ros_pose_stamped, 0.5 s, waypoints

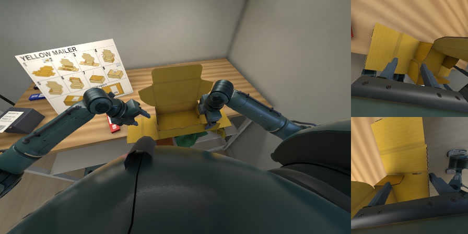R 398 -222 845, 24 0 -97, -97 -1 -24, 101. L 431 68 869, 22 -41 -88, 10 -89 44, 60. Base. Head -13 54. Camera 99 -16 1302, 58 -13 -80, -22 -98 0
right_pose: {position: {x: 0.3983, y: -0.2222, z: 0.8449}, orientation: {x: -0.707, y: 0.697, z: -0.087, w: 0.086}}
right_gripper: {position: 0.1006}
left_pose: {position: {x: 0.4307, y: 0.0677, z: 0.8687}, orientation: {x: 0.968, y: 0.072, z: 0.097, w: 0.221}}
left_gripper: {position: 0.0604}
base: {forward: 0.0000, left: 0.0000, turn_left: 0.000}
head: {pan: -0.219, tilt: 0.937}

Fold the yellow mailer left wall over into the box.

right_pose: {position: {x: 0.3974, y: -0.2228, z: 0.8336}, orientation: {x: -0.709, y: 0.698, z: -0.071, w: 0.068}}
left_pose: {position: {x: 0.3956, y: 0.1606, z: 0.8116}, orientation: {x: 0.923, y: 0.170, z: 0.096, w: 0.331}}
